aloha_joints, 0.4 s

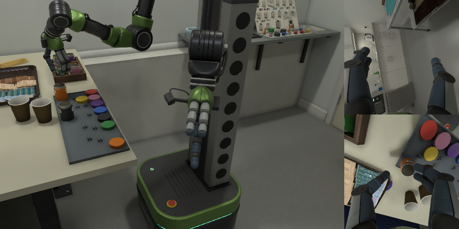R joints -14 11 107 -37 -100 -123, 537 -172 873, -1 0 -100, -57 82 1, 50, tips 0 -34 146, 12 33 146, -12 33 146. L joints 58 -9 134 0 -102 0, 323 600 952, 48 75 -46, -25 -38 -89, 126, tips 0 75 145, 12 -74 147, -12 -74 147. Torso joints 588. Base. Camera 573 1020 1306, -36 -79 -50, -91 41 3
[1.006, -0.157, 2.333, 0.003, -1.775, -0.006, 1.00, 0.000, 0.075, 0.145, 0.012, -0.074, 0.147, -0.012, -0.074, 0.147, -0.250, 0.197, 1.865, -0.654, -1.741, -2.155, 0.40, 0.000, -0.034, 0.146, 0.012, 0.033, 0.146, -0.012, 0.033, 0.146, 0.588, 0.000, 0.000, 0.000]

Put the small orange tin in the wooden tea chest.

[1.007, -0.158, 2.334, 0.004, -1.775, -0.006, 1.00, 0.000, 0.075, 0.145, 0.012, -0.074, 0.147, -0.012, -0.074, 0.147, -0.305, 0.206, 1.779, -0.665, -1.712, -2.065, 0.40, 0.000, -0.034, 0.146, 0.012, 0.033, 0.146, -0.012, 0.034, 0.146, 0.588, 0.000, 0.000, 0.000]
